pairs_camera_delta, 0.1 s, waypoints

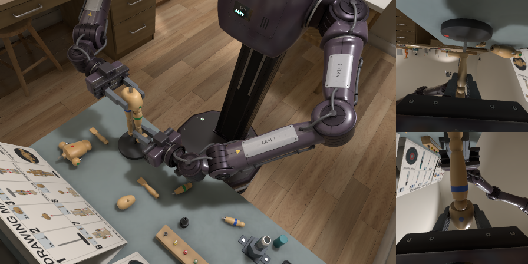R -173 -87 759, 75 60 -30, 65 -56 51, 46. L -173 0 860, -77 -45 45, -64 58 -50, 18. Base. Camera 827, 13 -56 -81

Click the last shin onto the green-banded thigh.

R: position x=+0 y=+0 z=+0 rotation rx=+0.6 ry=-0.2 rz=+0.3 grip=+16 | L: position x=+0 y=+1 z=+1 rotation rx=+0.3 ry=+0.1 rz=+0.3 grip=+16 | base forward=+0 left=+0 turn_left=+0.0
